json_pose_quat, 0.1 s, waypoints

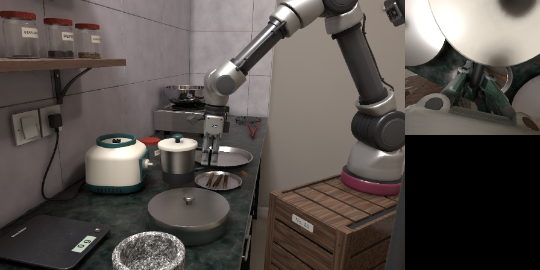R 534 372 116, 3 7 -100, 87 -50 -1, 11. Camera -237 871 435, 83 -50 -25, -52 -86 2
{"arm": {"position": [0.534, 0.372, 0.116], "rotation": [0.024, -0.865, -0.500, -0.034], "gripper": 0.011}}

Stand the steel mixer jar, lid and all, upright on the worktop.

{"arm": {"position": [0.534, 0.372, 0.098], "rotation": [0.030, -0.863, -0.503, -0.039], "gripper": 0.008}}
